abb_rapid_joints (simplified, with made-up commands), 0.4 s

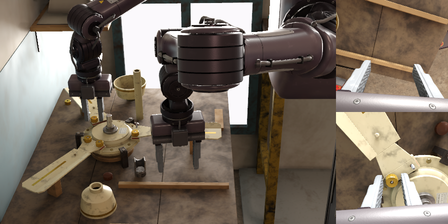R joints 90 18 -111 60 -72 10 44, 595 -146 78, 0 0 -100, -100 1 0, 29. L joints 112 47 -120 132 -70 2 -88, 346 169 143, 0 -1 -100, -98 -18 0, 67. Torso joints 750. Base. Camera 290 1168 861, 6 -86 -50, -100 -6 -3
T_ROB_R: MoveAbsJ [90.3,17.7,-110.6,60.0,-72.3,10.1,44.3], v10, fine, tool0;
T_ROB_R: g_MoveTo 28.7;
T_ROB_L: MoveAbsJ [112.3,46.9,-120.1,132.3,-69.7,1.9,-87.8], v10, fine, tool0;
T_ROB_L: g_MoveTo 67.3;
Set_torso [750.1];
Set_base [0.0,0.0,0.0];

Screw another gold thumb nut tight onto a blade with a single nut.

T_ROB_R: MoveAbsJ [92.3,18.9,-111.1,63.4,-72.6,10.8,46.1], v40, fine, tool0;
T_ROB_L: MoveAbsJ [112.2,46.9,-120.1,132.3,-69.6,1.7,-87.8], v10, fine, tool0;
Set_torso [751.2];
Set_base [-0.2,0.0,0.0];
